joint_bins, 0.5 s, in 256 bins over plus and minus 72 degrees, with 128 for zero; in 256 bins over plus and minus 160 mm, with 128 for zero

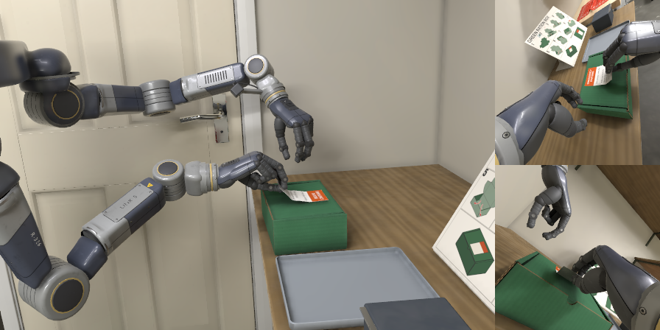R joints -53 26 6 84 -74 -48 59, 570 105 924, 79 -1 -61, 61 7 79, 0, tips 15 43 123, 23 53 124, 6 53 125, -10 43 56, -22 42 51. L joints 46 85 -74 62 103 -70 -41, 621 237 956, 4 -5 -100, -60 80 -6, 31, tips 15 -24 124, 24 -70 125, 6 -70 125, -10 -40 66, -21 -39 60. Torso joints 505. Base. Camera 472 -860 1247, 3 96 -27, 100 -5 -6

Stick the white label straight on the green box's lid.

128 128 128 128 128 128 128 1 128 128 128 128 128 128 128 128 128 128 128 128 128 128 128 113 128 126 128 120 133 139 82 128 128 128 128 128 128 128 128 128 128 128 128 128 128 128 128 128 128 128
